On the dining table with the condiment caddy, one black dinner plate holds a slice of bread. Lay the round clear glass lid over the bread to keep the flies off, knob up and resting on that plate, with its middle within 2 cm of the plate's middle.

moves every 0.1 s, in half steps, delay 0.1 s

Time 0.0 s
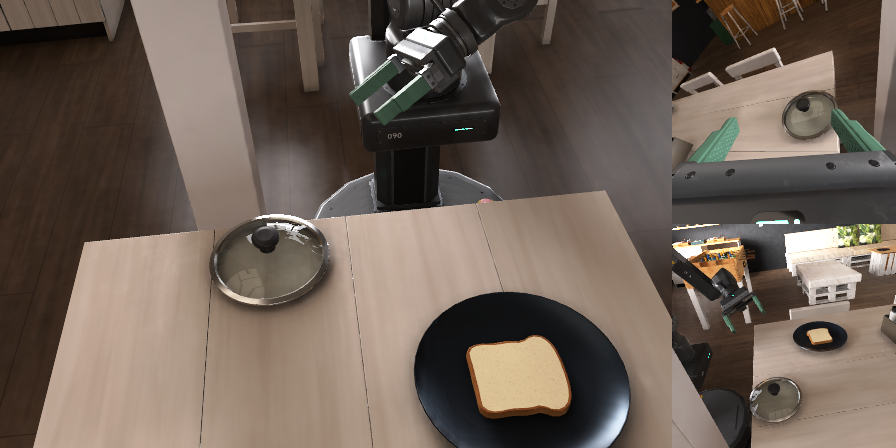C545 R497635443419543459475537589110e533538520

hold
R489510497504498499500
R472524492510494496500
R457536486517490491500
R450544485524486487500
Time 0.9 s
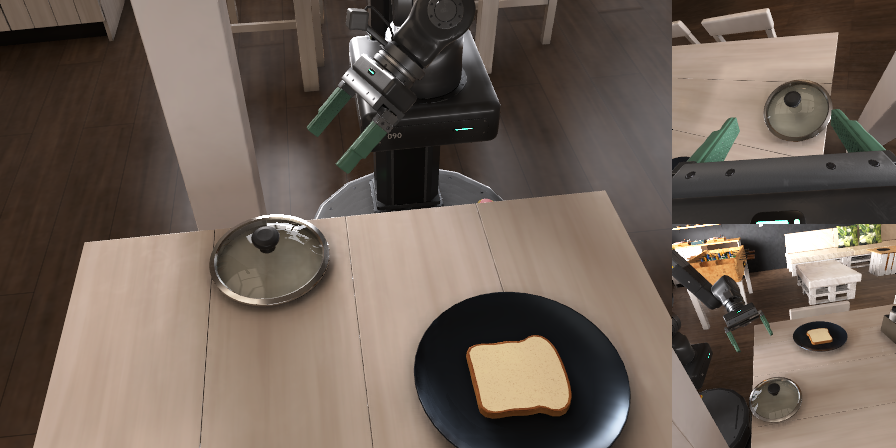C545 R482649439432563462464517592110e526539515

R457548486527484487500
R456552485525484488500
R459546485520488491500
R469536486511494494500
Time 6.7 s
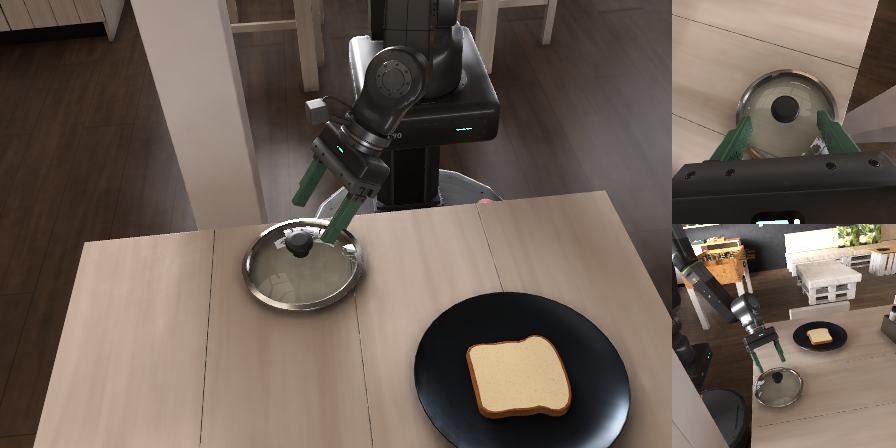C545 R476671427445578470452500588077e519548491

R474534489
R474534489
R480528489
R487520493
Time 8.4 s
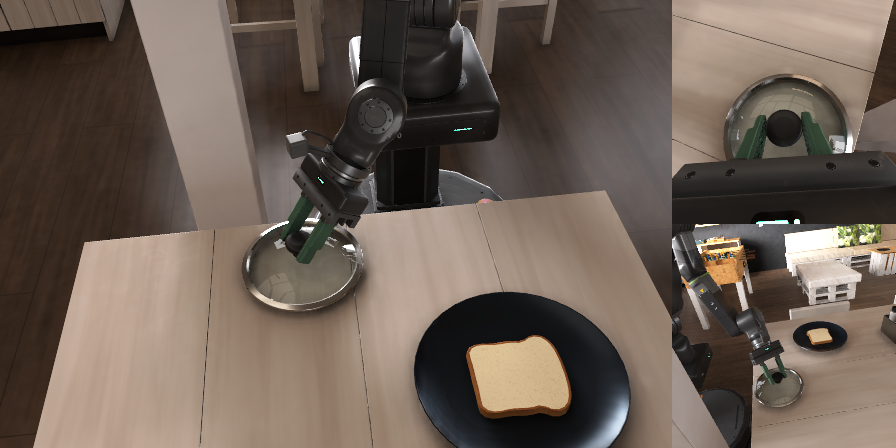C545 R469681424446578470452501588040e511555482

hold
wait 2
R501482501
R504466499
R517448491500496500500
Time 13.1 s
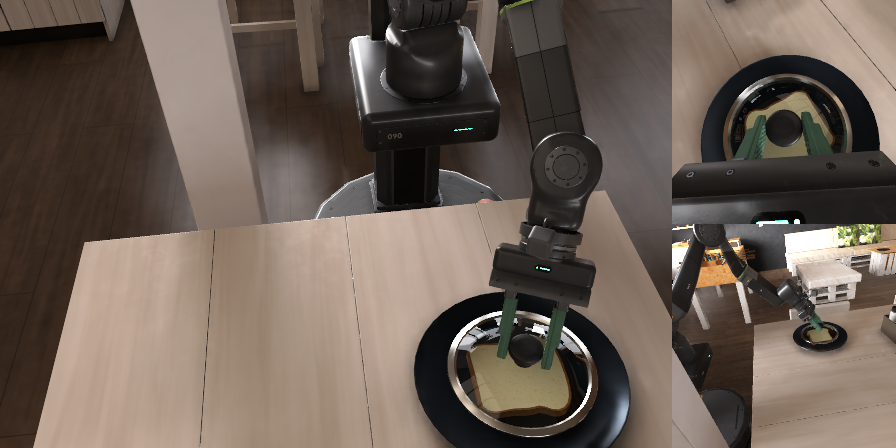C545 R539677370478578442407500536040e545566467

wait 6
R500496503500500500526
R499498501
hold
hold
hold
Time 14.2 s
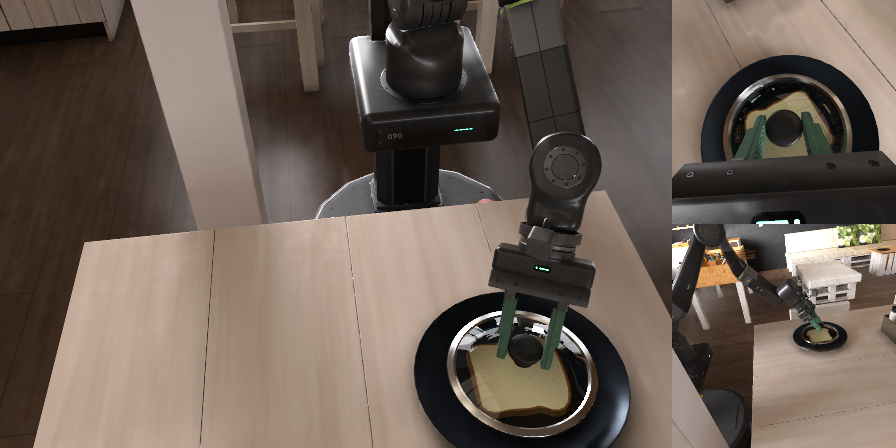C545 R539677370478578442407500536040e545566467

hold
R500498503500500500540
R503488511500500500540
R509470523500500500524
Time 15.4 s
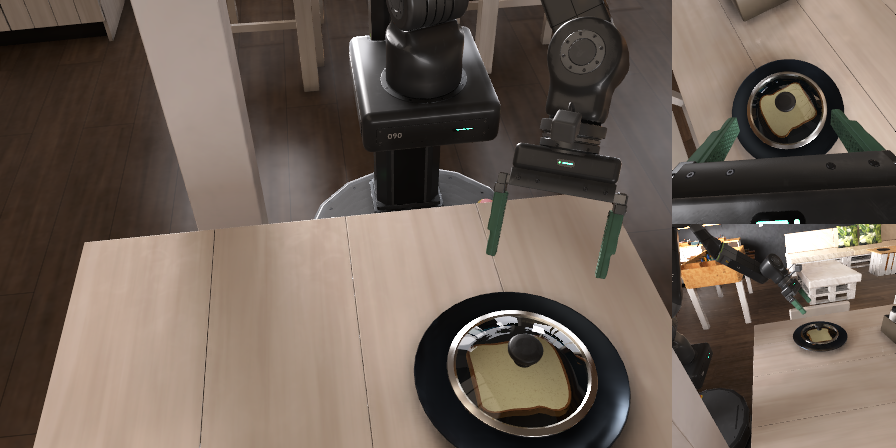C545 R545650385478578442407500536110e545550491

hold
hold
R499498501
hold
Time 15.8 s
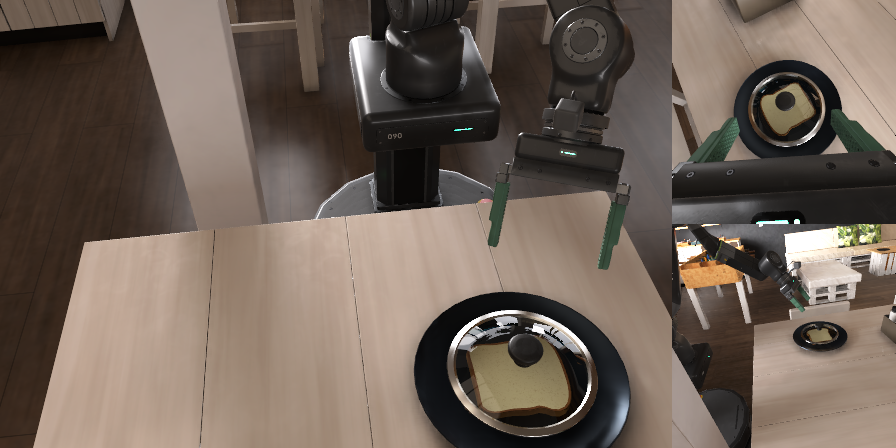C545 R546648386478578442407500536110e545549492

hold
hold
hold
hold
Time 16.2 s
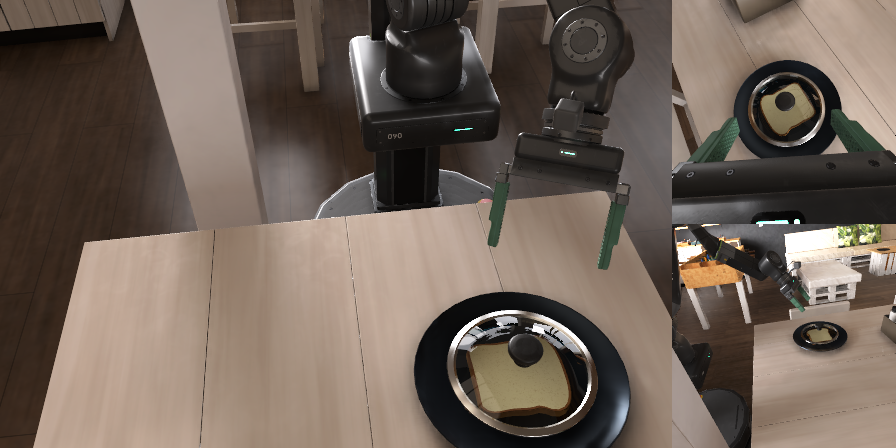C545 R545648386478578442407500536110e545549492

hold
hold
hold
hold
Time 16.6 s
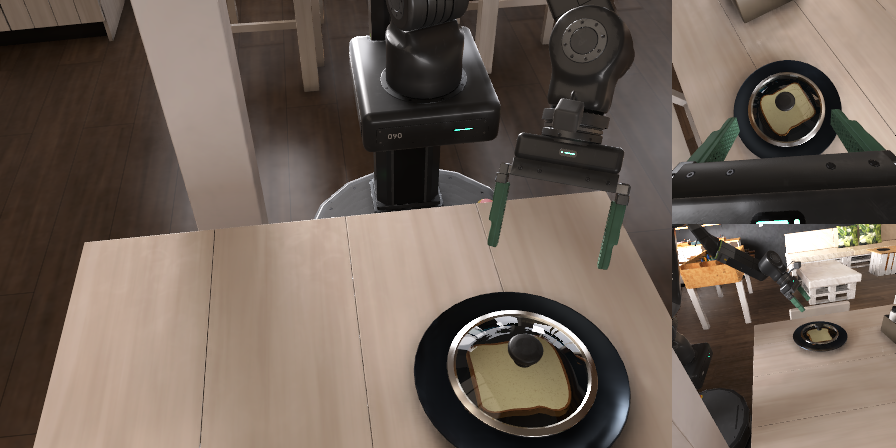C545 R545648386478578442407500536110e545549492

done
